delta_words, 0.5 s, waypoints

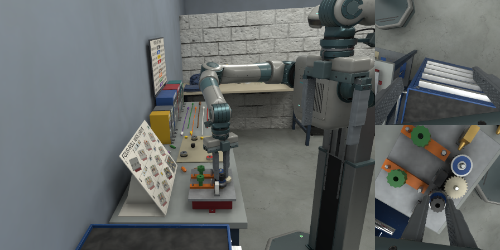R 106 555 971, 0 100 0, 93 0 35, 30. L 315 235 602, 0 100 0, 30 0 -95, 128. Base. Camera 684, -2 33 94, 100 5 0

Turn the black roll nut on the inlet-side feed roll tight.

R left 1 up 6 away 1 ccw 48 L right 0 B500500500
